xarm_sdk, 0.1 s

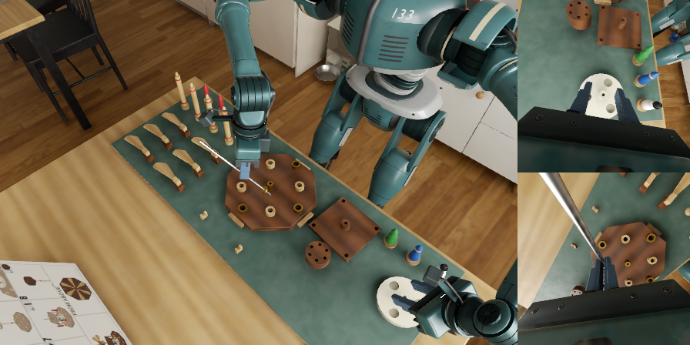R 554 5 165, 16 -3 -99, -65 -75 -8, 4. L 488 405 74, -13 -61 -78, -98 19 1, 42. Base. Camera 864 421 833, -39 -46 -79, -72 69 -5
right.set_servo_cartesian([554.1, 4.7, 165.1, -175.3, -7.9, -41.5])
right.set_gripper_position(34)
left.set_servo_cartesian([487.7, 404.9, 73.5, 179.3, -38.7, -100.7])
left.set_gripper_position(325)
base.move(0.0, 0.0, 0.0)

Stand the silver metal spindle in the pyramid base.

right.set_servo_cartesian([523.7, 4.0, 182.0, -176.6, -21.3, -30.6])
right.set_gripper_position(3)
left.set_servo_cartesian([487.4, 404.8, 73.9, 179.3, -38.4, -100.5])
